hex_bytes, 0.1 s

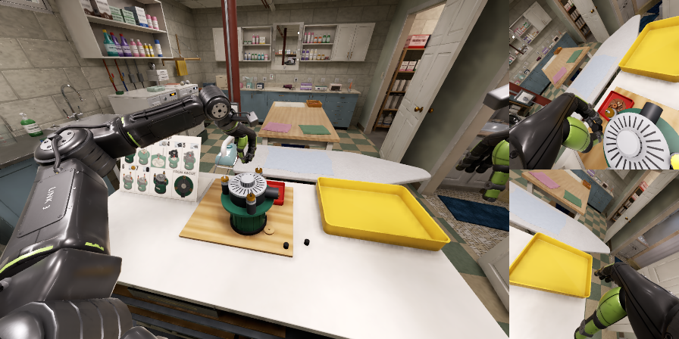R 470 215 290, 0 100 -1, 50 1 87, 96, tips 15 -12 123, 21 106 124, 4 106 125, -13 107 122, -28 104 102. L -28 287 512, -1 100 -1, -57 -1 -82, 9, tips 15 -33 124, 24 -55 125, 6 -58 125, -10 -43 56, -22 -41 51. Base. Camera 1424, 0 55 84, 100 0 0

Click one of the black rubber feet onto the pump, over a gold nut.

7FB80480380080080000080080080080080080080080080080080080080080080086C75F8387FD7F781CFFF800800800800800800800800800800800800800800800800800800
